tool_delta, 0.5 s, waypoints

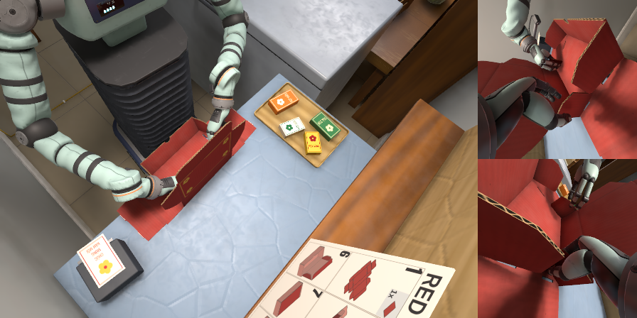R -103 887 224, 21 96 -16, 88 -11 46, 0, tips 11 33 104, 18 42 105, 4 42 105. L 24 835 383, 38 86 -35, 58 7 81, 38, tips 14 -19 104, 17 -68 106, 2 -72 103. Base. Camera 903, 9 93 36, 100 -9 0

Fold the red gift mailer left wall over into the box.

R502497513501500499500t506532482i497479488m500490494 L528532445501498489516t500511501i500496499m501496502 B500500500
